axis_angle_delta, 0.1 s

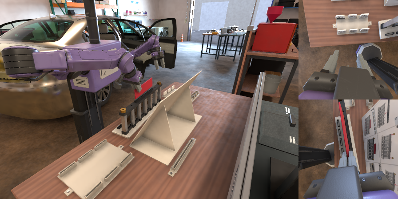R 373 -118 205, 5 53 -84, 99 -12 -2, 7. L 336 398 182, 31 -16 -94, -47 -88 -1, 56. Base. Camera 711 -830 537, -32 83 -45, 93 36 -1

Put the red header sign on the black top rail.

right position: 0.0 0.0 -0.7; rotation: 0.97 0.10 -0.22 1.0; gripper: 0.1
left position: 0.0 0.0 0.0
